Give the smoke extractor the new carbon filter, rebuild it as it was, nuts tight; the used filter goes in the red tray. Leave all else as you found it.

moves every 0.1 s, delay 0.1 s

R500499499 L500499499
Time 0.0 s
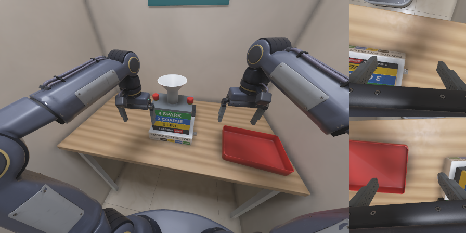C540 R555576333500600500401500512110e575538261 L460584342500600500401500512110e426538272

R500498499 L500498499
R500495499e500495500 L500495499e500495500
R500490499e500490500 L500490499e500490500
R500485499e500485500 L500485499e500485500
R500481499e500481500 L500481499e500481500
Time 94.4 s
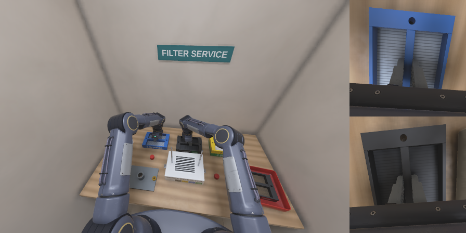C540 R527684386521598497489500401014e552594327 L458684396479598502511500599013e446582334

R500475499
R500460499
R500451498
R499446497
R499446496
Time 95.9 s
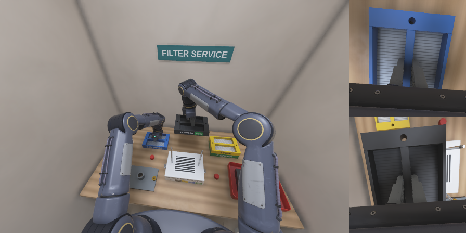C540 R523615370521598498489500401014e556557305 L458685396479598502511500599013e446582334

R488494453
R488506452
R489517454
R489524457
R493523474
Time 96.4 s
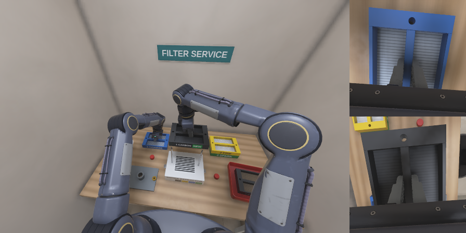C540 R517618346521598498489500401014e561548293 L458685396479598502511500599013e446583335

R498519490
R501514499
R500509500
R500503499
hold
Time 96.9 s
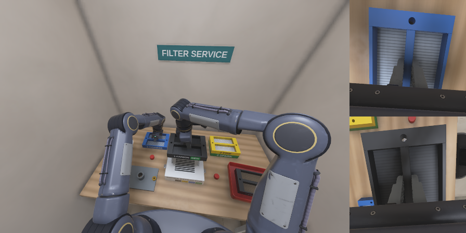C540 R516627341521598497489500401014e561549294 L458685396479598502511500599013e446583334

hold
hold
R500499499
R500500499
R500502499500501500500
R500503499
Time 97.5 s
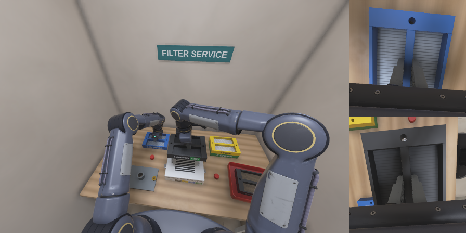C540 R516627342521598497488500401014e561549294 L458685396479598502511500599013e446583334

R500504498
R501504498
R501503499
R500503499
R500504499
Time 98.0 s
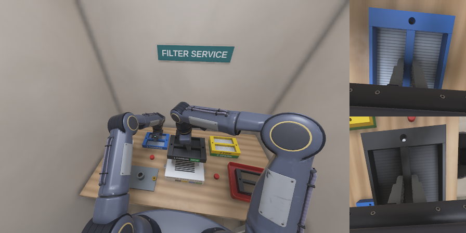C540 R516630341521598497488500401014e561550295 L458685396479598502511500599013e446583334

R500504499
R501504499
R501503499
R500502499
hold
